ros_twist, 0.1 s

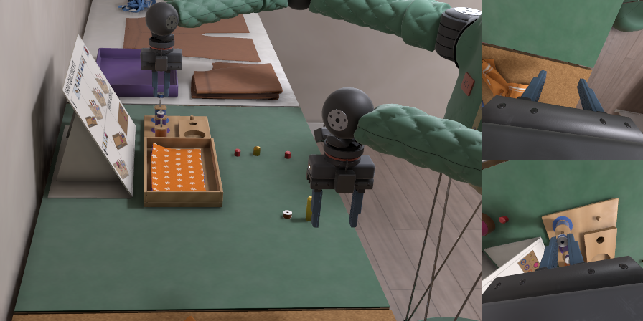R 847 -454 98, 0 0 -100, -99 12 0, 18. L 649 429 182, 0 0 -100, -99 11 0, 59. Camera 1134 1622 891, -22 -88 -43, -97 22 6

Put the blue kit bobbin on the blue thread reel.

right_twist: {linear: {x: -0.001, y: 0.001, z: -0.011}, angular: {x: 0.00, y: 0.00, z: 0.00}}
right_gripper: {position: 0.013}
left_twist: {linear: {x: 0.000, y: 0.000, z: 0.000}, angular: {x: 0.00, y: 0.00, z: 0.00}}
left_gripper: {position: 0.059}
